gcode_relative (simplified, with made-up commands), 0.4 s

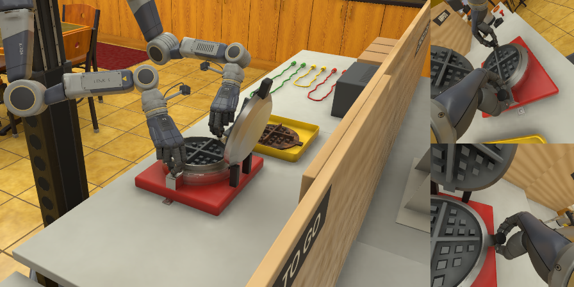R 498 -128 902, 0 1 -100, 88 -48 -1, 24, tips 14 27 124, 24 66 126, 7 65 125, -10 42 56, -22 42 51. L 496 130 901, 0 1 -100, -14 99 1, 22, tips 16 -28 124, 24 -64 124, 6 -67 125, -10 -42 56, -22 -41 51. Base. Camera 1051 -922 1484, -42 78 -47, 87 49 3

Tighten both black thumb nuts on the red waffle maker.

T1 G91 G1 X0.7 Y-0.2 Z0.4 A0.0 B0.1 C-48.3 S9.5
T1 M100 (thumb) -3.6 -11.0 3.3
T1 M100 (index) 0.9 7.8 2.1
T1 M100 (middle) 0.4 5.6 1.9
T1 M100 (ring) 0.5 0.9 -0.3
T2 G91 G1 X1.5 Y0.6 Z-0.4 A0.0 B0.6 C-47.9 S7.9
T2 M100 (thumb) 0.1 18.2 6.9
T2 M100 (index) 1.6 -8.0 2.8
T2 M100 (middle) 0.3 -9.0 4.0
